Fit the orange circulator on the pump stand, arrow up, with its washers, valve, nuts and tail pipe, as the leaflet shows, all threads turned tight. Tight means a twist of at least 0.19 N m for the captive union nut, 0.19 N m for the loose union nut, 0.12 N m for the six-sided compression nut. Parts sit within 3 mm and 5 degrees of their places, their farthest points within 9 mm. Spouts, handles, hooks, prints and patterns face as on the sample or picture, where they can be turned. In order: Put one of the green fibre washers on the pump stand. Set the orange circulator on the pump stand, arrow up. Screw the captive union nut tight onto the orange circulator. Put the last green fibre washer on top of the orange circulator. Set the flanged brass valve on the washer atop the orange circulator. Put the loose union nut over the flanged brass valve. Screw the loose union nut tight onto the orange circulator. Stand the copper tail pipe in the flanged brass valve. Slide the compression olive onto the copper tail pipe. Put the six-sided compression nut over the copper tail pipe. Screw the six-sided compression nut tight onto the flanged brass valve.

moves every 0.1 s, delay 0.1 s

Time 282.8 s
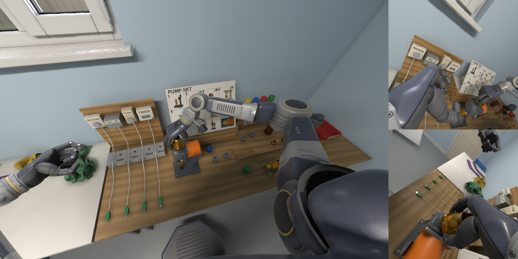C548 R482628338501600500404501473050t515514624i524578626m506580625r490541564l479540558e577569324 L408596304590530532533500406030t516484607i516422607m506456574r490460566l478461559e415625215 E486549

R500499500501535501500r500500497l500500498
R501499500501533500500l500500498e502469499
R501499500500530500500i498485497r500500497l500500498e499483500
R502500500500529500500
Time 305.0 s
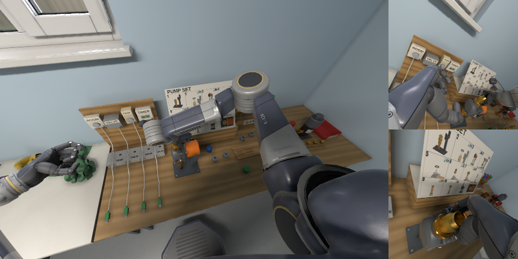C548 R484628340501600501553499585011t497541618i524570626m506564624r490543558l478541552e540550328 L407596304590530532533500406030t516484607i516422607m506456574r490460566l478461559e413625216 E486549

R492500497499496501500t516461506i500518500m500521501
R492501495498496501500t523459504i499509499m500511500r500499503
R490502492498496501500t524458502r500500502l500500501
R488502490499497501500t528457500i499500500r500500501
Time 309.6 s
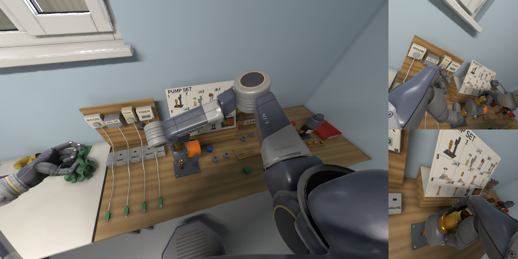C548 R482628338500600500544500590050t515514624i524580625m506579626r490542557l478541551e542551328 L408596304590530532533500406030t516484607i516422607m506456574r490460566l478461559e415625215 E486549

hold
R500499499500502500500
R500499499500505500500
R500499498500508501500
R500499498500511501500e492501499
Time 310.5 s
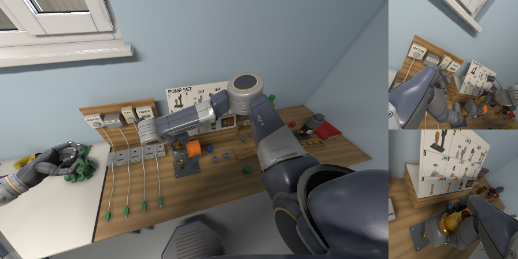C548 R482628338500600500563500577049t508515624i525579625m507579626r490543556l478542551e538552328 L408596304590530532533500406030t516484607i516422607m506456574r490460566l478461559e415625215 E486549

R501499498500510500500t514528494
R500499499
R499499500500502501500t515529493i496484497
hold
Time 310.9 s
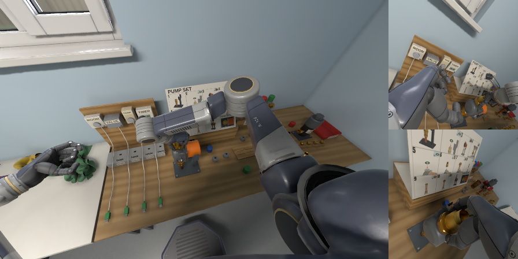C548 R483628338500600500571499570048t510516624i525579626m506577625r490543555l478542551e536554328 L408596304590530532533500406030t516484607i516422607m506456574r490460566l478461559e414625216 E486549

hold
R500500499500500500500
Rt516528493i497483497m500485495
hold
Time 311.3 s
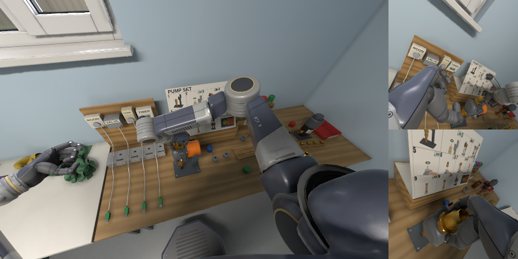C548 R483628338500600500570500571048t511516624i524580625m506577625r490543555l478542551e536554328 L408596304590530532533500406030t516484607i516422607m506456574r490460566l478461559e414625216 E486549

hold
Rt509517498i498489499m500491498
Rt501503500i500498500m500499500
Rt499499500i500501500m500501500
Rt500498500i500503500m500503500
Rt501497500i500504500m500503500
Rt501493500i500506500m500505500r500499501l500499501
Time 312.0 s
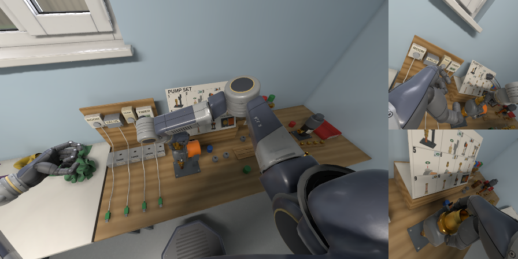C548 R483628338500600500571500571054t511513624i524583626m506580625r490543555l478542551e536554328 L408596304590530532533500406030t516484607i516422607m506456574r490460566l478461559e415625216 E486549

Rt502493500m501508500r500499502l500500503
R502499499t502496500i499501500r500499505l500499504
Rt502499500m500503500r500499504l501498506
Rt502500500m500499500r500498506
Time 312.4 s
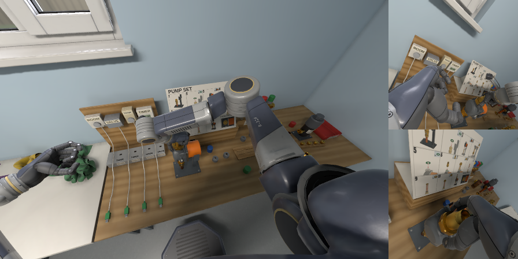C548 R483628338500600500571500570066t513507624i524588626m506587625r490542558l478542553e536554328 L408596304590530532533500406030t516484607i516422607m506456574r490460566l478461559e415625215 E486549

Rr500499505l500500502
Rr500499505l500500502
R501499499500499500500r500500502
R500499500500497500500r500500501l501499502
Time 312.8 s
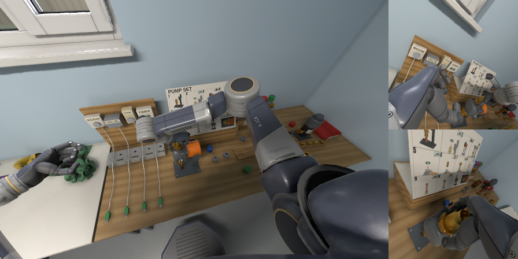C548 R483628338500600500571500570065t515507624i524587626m506586625r490540565l478540558e536554328 L408596304590530532533500406030t516484607i516422607m506456574r490460566l478461559e415625215 E486549

R500496500500495501500
R501489499500491501500
R502478499500489500500
R502464499500490500500e512477499
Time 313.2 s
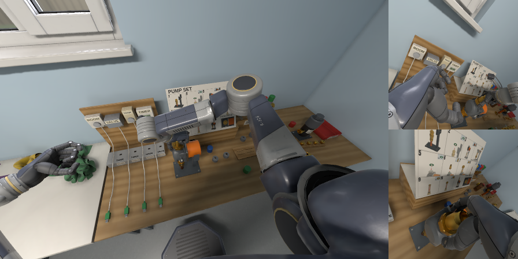C548 R482625338500600500563500578065t515507624i524587626m506586625r490540566l479539560e539550328 L408596304590530532533500406030t516484607i516422607m506456574r490460566l478461559e415625215 E486549

R501457499500491500500e511472497
R502462499500493500500e509476496
R502474499500495500500
R501487500
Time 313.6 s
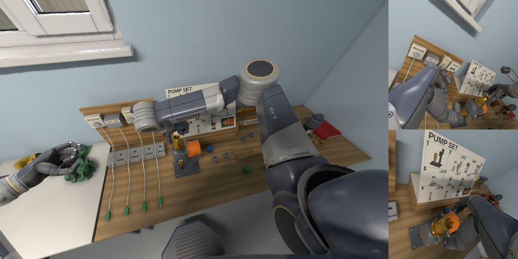C548 R482610338500600500554500584065t515507624i524587626m506586625r490540566l479539560e543542327 L408596304590530532533500406030t516484607i516422607m506456574r490460566l478461559e415625216 E486549

hold
R501500499
hold
hold
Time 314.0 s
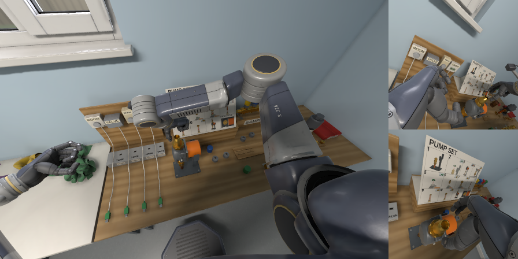C548 R482606338500600500552500585065t515507624i524587626m506586625r490540566l479539560e544540327 L408596304590530532533500406030t516484607i516422607m506456574r490460566l478461559e415625215 E486549

hold
R502500499
hold
R502500499
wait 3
B500493500
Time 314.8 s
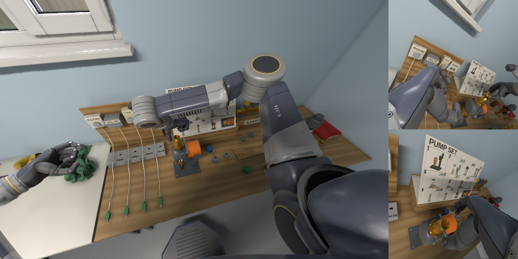C548 R483607338500600500552500585065t515507624i524587626m506586625r490540566l479539560e544540327 L408596304590530532533500406030t516484607i516422607m506456574r490460566l478461559e415625215 E486549

B500480500
B500465500
B500453499
Rt500501500 B500446499
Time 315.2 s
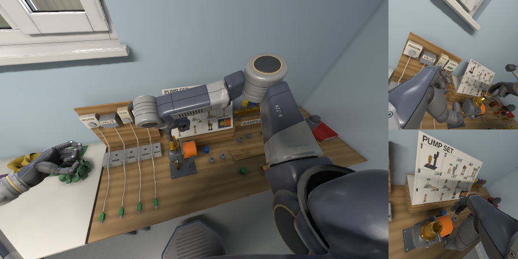C548 R484607339500600500552500585065t515507624i524587626m506586625r490540566l479539560e545540327 L410597305590529532533500406030t516484607i516422607m506456574r490460566l478461559e416625216 E486549

B500445499
B500450499
B500460499
B501473500
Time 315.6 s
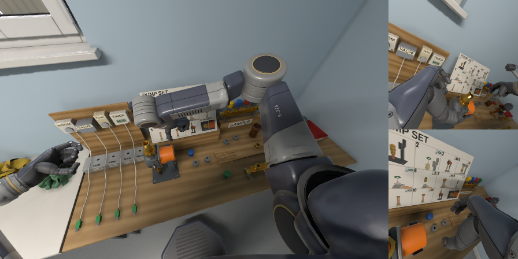C548 R482607338499600500552501585064t515507624i523587626m506586625r490540566l479539560e539540325 L407596304590530532533500406030t516484607i516422607m506456574r490460566l478461559e410625214 E486549

B501489500
hold
hold
hold
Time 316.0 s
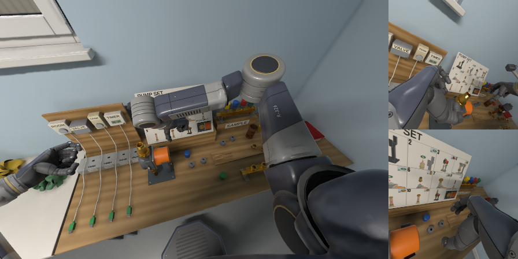C548 R482607338500600500552500586064t515507624i523587626m506586625r490540566l479539560e544540327 L408596304590530532533500406030t516484607i516422607m506456574r490460566l478461559e415625215 E486549

hold
hold
hold
hold
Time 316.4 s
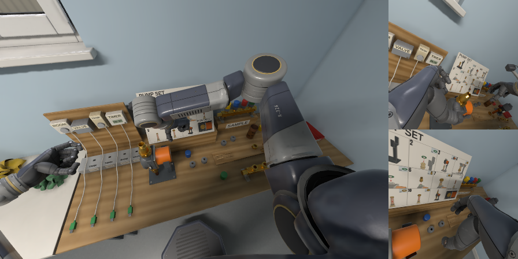C548 R483607338500600500552500585064t515507624i523587626m506586625r490540566l479539560e544540327 L408596304590530532533500406030t516484607i516422607m506456574r490460566l478461559e414625215 E486549

hold
hold
R515502503
R532505508
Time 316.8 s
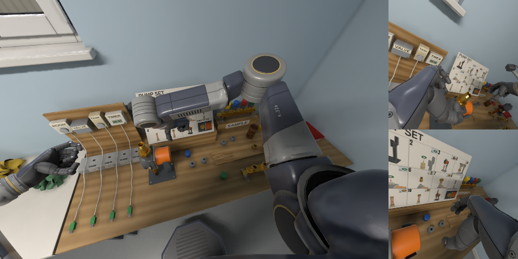C548 R483607339500600500552500586064t515507624i524587626m506586625r490540566l479539560e544540327 L408596304590530532533500406030t516484607i516422607m506456574r490460566l478461559e415625216 E486549

R545507512e543499499
R551508513500499500500e547496495
R551508513e548496491
R550508513e547498488
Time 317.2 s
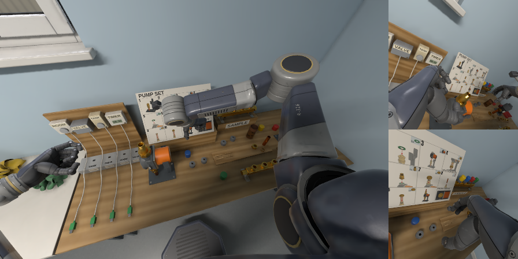C548 R502610344500600500551500586064t515507624i523587626m506586625r490540566l479539560e561540326 L408596304590530532533500406030t516484607i516422607m506456574r490460566l478461559e415625215 E486549

R549508513e547500485
R549509513e548509483
R550509513500499500500e548515479
R551508514e547519475
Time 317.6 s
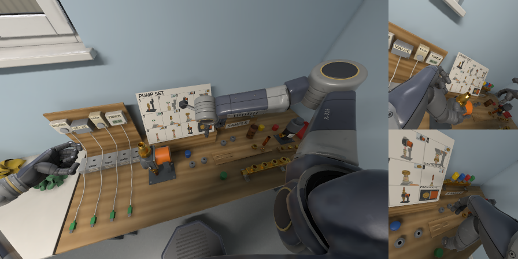C548 R524614350500600500551500586064t515507624i523587626m506586625r490540566l479539560e583541319 L408596304590530532533500406030t516484607i516422607m506456574r490460566l478461559e415625216 E486549

R551508514e544519472
R550508513e538511470
R549508513e533504469
R549508513e527502470
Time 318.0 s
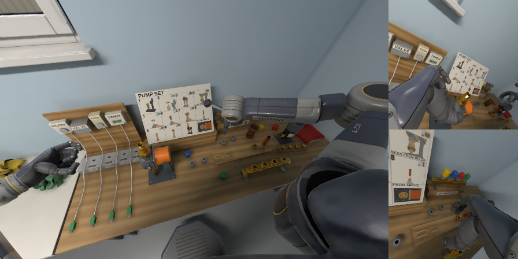C548 R549619358499600499550501587064t515507624i523587626m506586625r490540566l479539560e605547303 L408596304590530532533500406030t516484607i516422607m506456574r490460566l478461559e414625215 E486549

R549509513e523501471
R550509514501499500500e519502472
R550508514e517503473
R549508513e513505478
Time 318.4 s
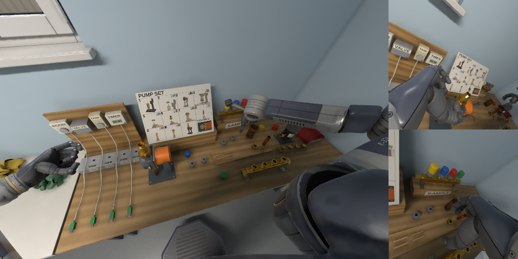C548 R568622364500600500549500587064t515507624i523587626m506586625r490540566l479539560e613548293 L408596304590530532533500406030t516484607i516422607m506456574r490460566l478461559e414625216 E486549

R549508513500500500500e510506482
R549508513e509507483
R549508513e507507486
R549508513501499499500e505505489
